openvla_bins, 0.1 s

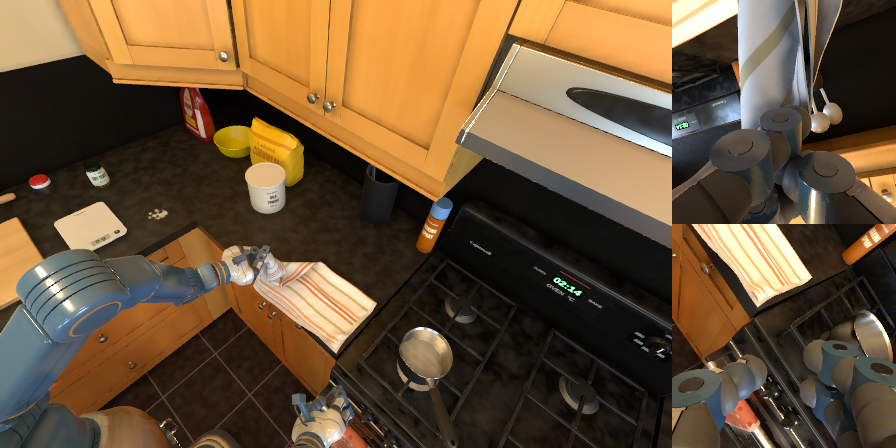R -15 394 715, 27 -16 95, 89 -34 -31, 24, tips 0 -24 116, 15 23 118, -15 23 118. L -197 87 892, 71 -26 65, -56 -77 30, 0, tips 0 -5 110, 24 7 110, -22 8 109. Camera 1870, 8 -67 -74

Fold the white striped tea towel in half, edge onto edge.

128 128 128 128 128 128 53 128 128 128 128 128 128 128 128 128 136 140 125 134 122 139 0 128 128 128 128 128 128 128 128 128
